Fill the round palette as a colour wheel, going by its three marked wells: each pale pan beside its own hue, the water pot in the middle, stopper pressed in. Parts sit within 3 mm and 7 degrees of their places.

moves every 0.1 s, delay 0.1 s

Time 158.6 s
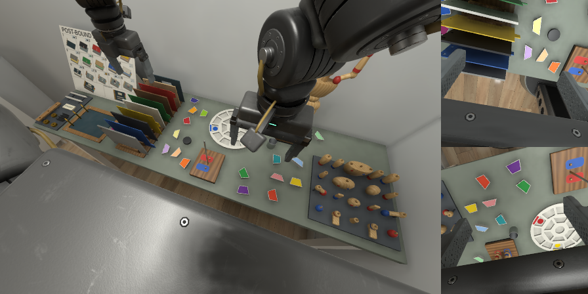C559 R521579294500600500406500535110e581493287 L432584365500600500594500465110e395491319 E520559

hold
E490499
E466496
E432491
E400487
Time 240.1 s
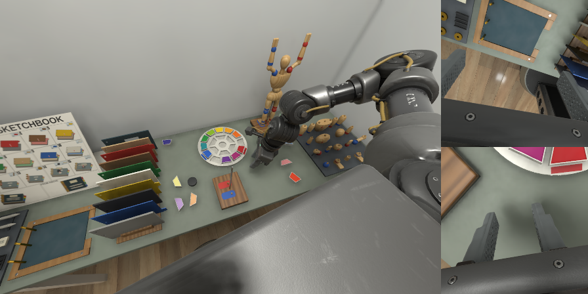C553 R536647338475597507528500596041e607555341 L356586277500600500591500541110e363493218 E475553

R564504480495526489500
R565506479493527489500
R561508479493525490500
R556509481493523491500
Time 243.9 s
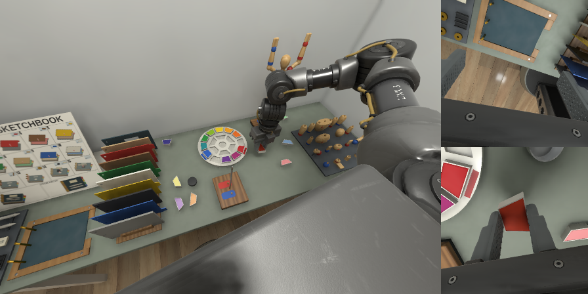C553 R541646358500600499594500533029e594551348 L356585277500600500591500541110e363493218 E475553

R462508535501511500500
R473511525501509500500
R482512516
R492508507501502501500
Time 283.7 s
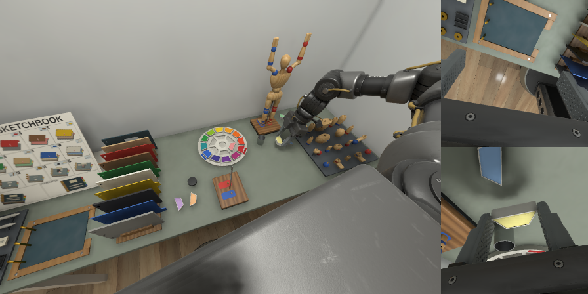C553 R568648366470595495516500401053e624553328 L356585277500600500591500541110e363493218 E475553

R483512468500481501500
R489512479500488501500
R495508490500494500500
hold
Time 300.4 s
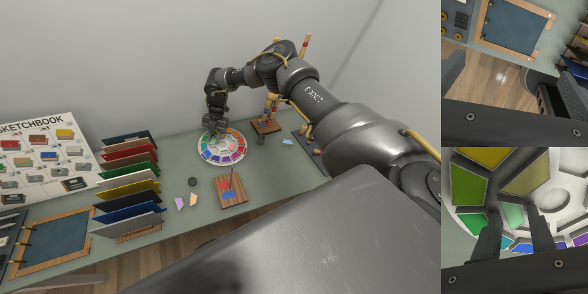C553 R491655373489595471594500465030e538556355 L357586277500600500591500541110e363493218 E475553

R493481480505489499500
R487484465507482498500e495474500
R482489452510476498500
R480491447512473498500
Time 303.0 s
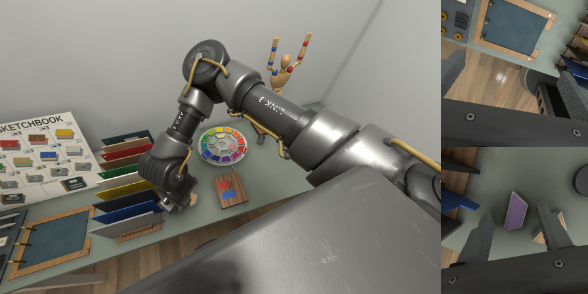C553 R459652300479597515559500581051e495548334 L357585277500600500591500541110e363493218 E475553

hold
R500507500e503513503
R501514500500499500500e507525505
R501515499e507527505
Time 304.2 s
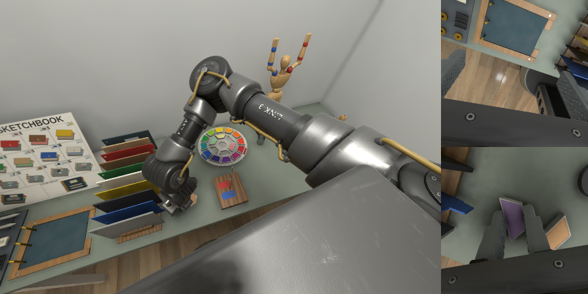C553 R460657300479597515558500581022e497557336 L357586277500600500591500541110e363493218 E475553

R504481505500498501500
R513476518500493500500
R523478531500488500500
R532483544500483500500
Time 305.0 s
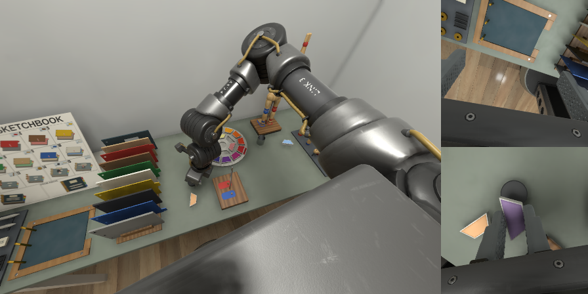C553 R476646322475597508531500595022e527546352 L356586277500600500591500541110e363493218 E475553

R539499552500480500500
R539503552500480500500
R539505552500480500500
R536507548500481500500
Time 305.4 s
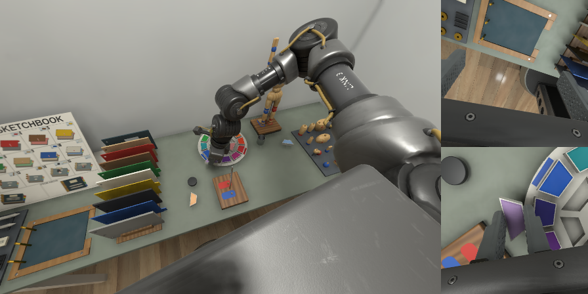C553 R491646342474597501506500600022e556545356 L356585277500600500591500541110e363493218 E475553

R531509543501483500500e537507497
R523511530501487500500e523512497
R514512520501492500500
R507509509
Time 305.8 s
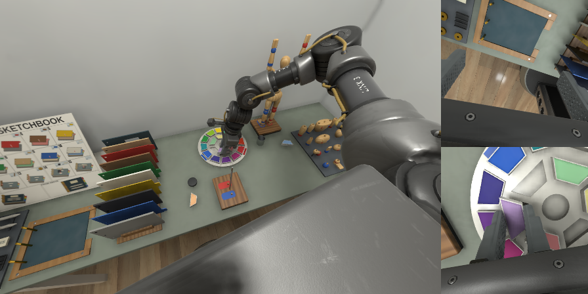C553 R502649356474596496486500599022e571547355 L356586277500600500591500541110e363492218 E475553

R502502504500498500500
hold
hold
hold
hold
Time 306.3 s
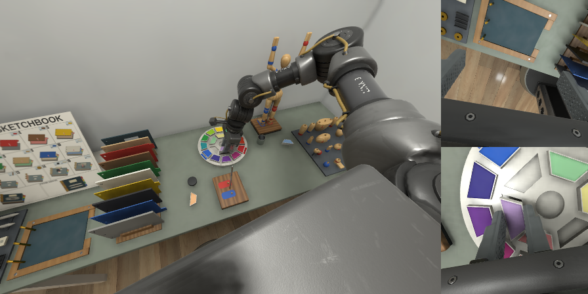C553 R503650358474597496483500599022e572549355 L356585277500600500591500541110e363492218 E475553

hold
R499500499
hold
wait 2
R500504499500501499500
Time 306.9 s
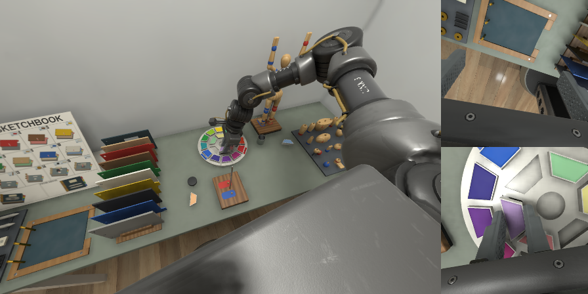C553 R503650358474597496483500599022e572549355 L357585277500600500591500541110e363492218 E475553

R500508499
R500512499
R500512500
R500508499
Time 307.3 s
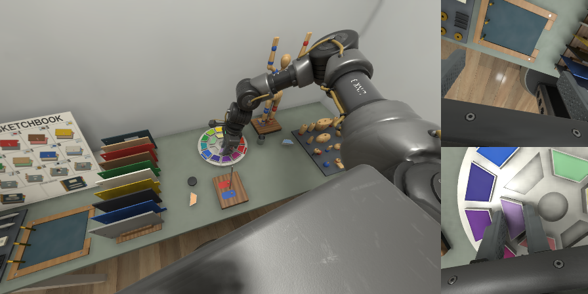C553 R503653358475597496484500599022e571550355 L357585277500600500591500541110e363492218 E475553

hold
hold
R500501500500500500510
R500501500500500500508
hold
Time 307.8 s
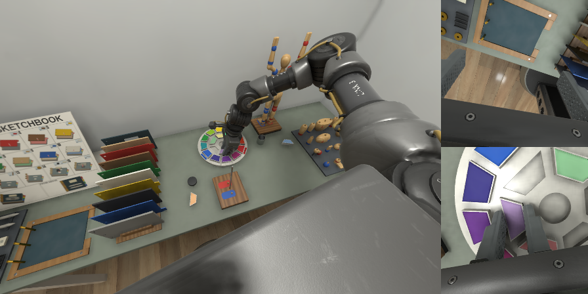C553 R503654358475597496484500599022e571552355 L356585277500600500591500541110e363493218 E475553

hold
R501494500
R504485501
R517480504500502498504
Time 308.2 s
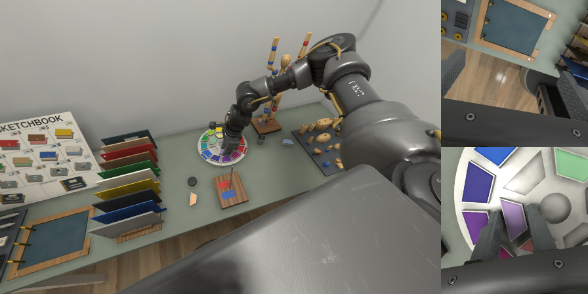C553 R503654358475597496484500599030e571552355 L357585277500600500591500541110e363492218 E475553

R535482507501504497500
R553487511501507495500
R563491513500508494500e549496486
R568493514500508493500e548496484
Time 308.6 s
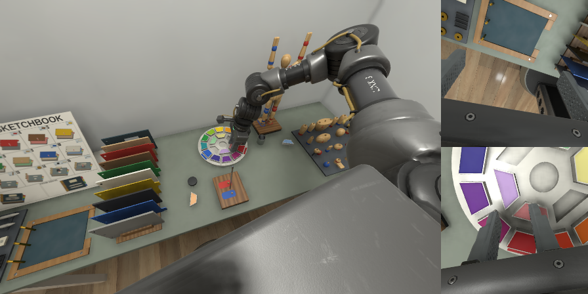C553 R514648360478598498489500599034e581547353 L357585277500600500591500541110e364493218 E475553

R569496513500508493500
R569498514500508493500e543502480
R569502514500508493500e543508478
R569504514500508493500e539508478
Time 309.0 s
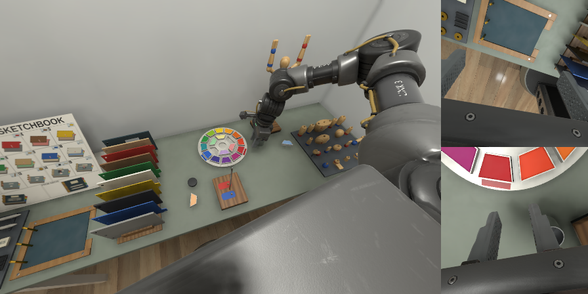C553 R540647365486599500500500600034e598547346 L356587277500600500591500542110e363493218 E475553

R569506514500508493500e533504480
R566508513500508494500e526501482
R561509512499507494500e522507484 Le499498501
R548510509499506495500
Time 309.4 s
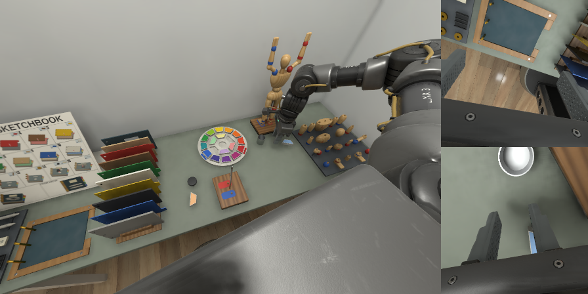C553 R566648370495600500510500599034e612549338 L356585277500600500591500541110e363493218 E475553

R534511506500504496500
R519509504
R509506502500501499500
hold
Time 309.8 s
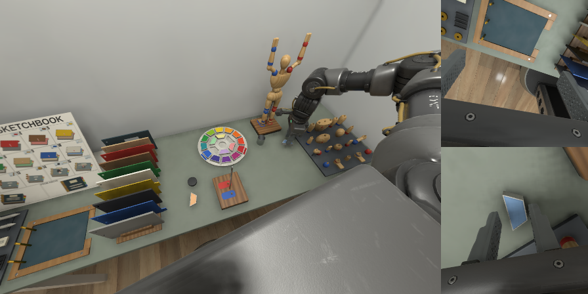C553 R580653373499600500516500599034e616552335 L356586277500600500591500541110e363493218 E475553

hold
hold
R500507500501500499500
R500513500
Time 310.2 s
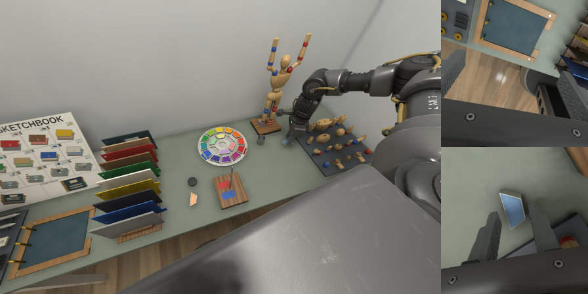C553 R581653373500600500517500599034e616552335 L357586277500600500591500541110e363493218 E475553

R500514499
R499509500500500500485
R500504500
hold
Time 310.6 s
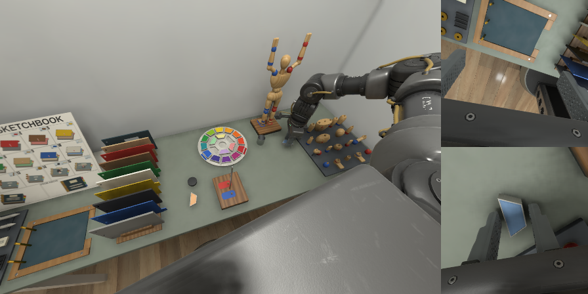C553 R581657373500600500517500599034e615554336 L356586277500600500591500541110e363493218 E475553

hold
R500498500
R498490500500500500495
R492481499500502500500
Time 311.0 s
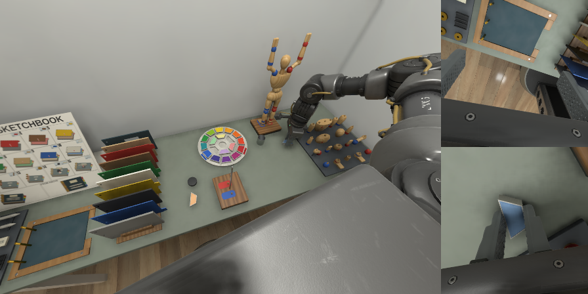C553 R581657373500600500517500599022e615554336 L356586277500600500591500541110e363493218 E475553

R476476496500506500500
R458477494500510500500
R442481493499513500500
R434485492499515500500
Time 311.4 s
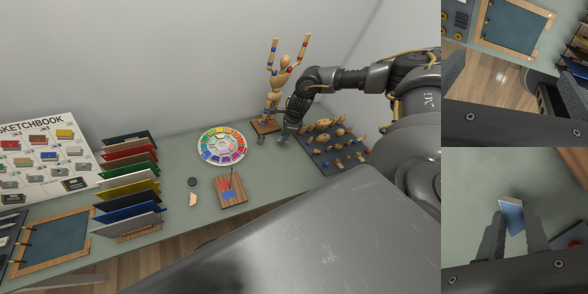C553 R570649372500600501525499597022e613551337 L356585277500600500591500541110e363493218 E475553

R431488491500516500500e455494527 Le500500499
R431489491500516500500e452494526
R431491491500516500500e449496525
R431494491500516501500e446500521
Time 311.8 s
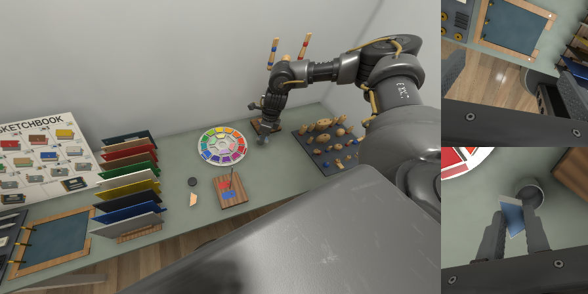C553 R545644369501600500544500590022e597549347 L357585277500600500591500541110e363493218 E475553

R431497490500516501500e442500518
R431499491500516500500e439503516
R431501491500516500500e437507512
R432504491500516500500e436508508
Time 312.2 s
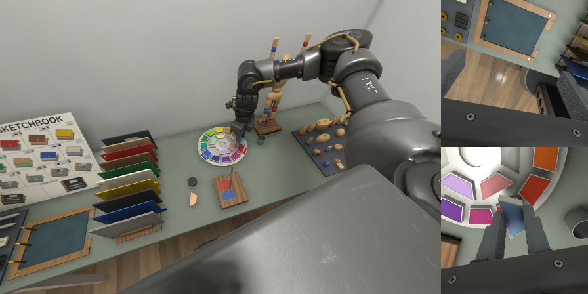C553 R518643365500600500562500578022e575549354 L356586277500600500591500541110e363493218 E475553

R437508492500515501500
R446513493500512501500
R465518495500508501500
R481520497501505500500
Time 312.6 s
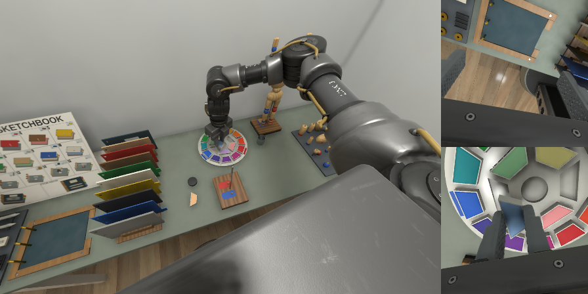C553 R496647363500600500575500566022e553553357 L357586277500600500591500541110e363493218 E475553

R494514499501502500500
hold
hold
hold
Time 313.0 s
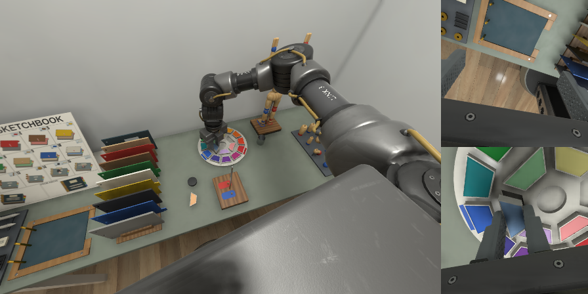C553 R492652362500600500577500564022e547557356 L356586277500600500591500541110e363493218 E475553

hold
R500504501
R500508501
R500511501499500499500
R500511500
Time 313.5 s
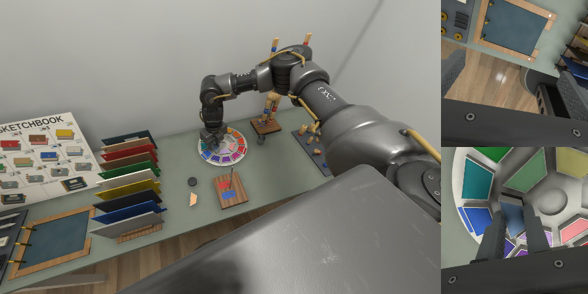C553 R492653362500600500577500564022e547558356 L356586277500600500591500541110e363493218 E475553

R500508499500500500500
hold
R500500500
hold
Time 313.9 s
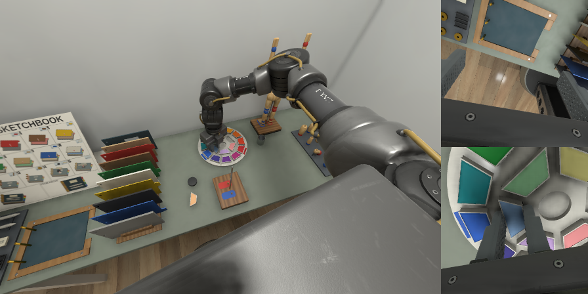C553 R492656362500600500577500564022e546560356 L356586277500600500591500541110e363493218 E475553

hold
R500500500500500500510
R500500500500500500508
hold
hold
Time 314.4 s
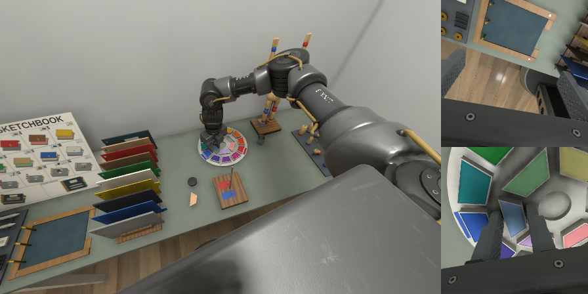C553 R492656362500600500577500564032e546560356 L357586277500600500591500541110e363493218 E475553

R500495499
R499486496500501500500
R495480485500505500504
R490481468500510500500e493486500
